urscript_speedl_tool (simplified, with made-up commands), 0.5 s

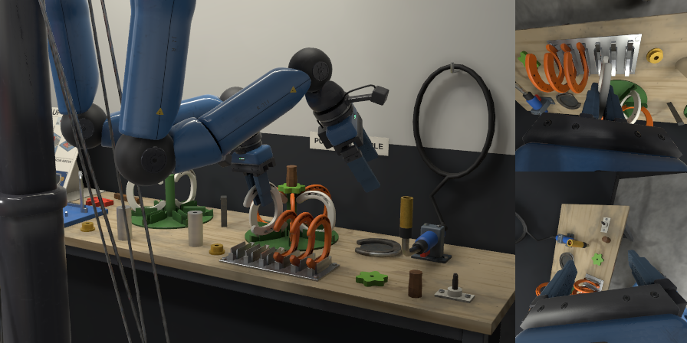R 203 274 1311, 51 83 24, -11 34 -94, 94. L 8 399 1584, 25 96 11, -68 10 73, 13. Base. Camera 544, 0 21 98, 100 1 0

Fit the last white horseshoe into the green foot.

right: speedl(in_tool([0.000, 0.000, 0.000, 0.00, 0.00, 0.00]), a=5)
right: rq_move(0)
left: speedl(in_tool([0.014, 0.180, -0.088, -0.01, -0.34, 0.96]), a=5)
left: rq_move(254)
set_base([0.000, 0.000, 0.000])
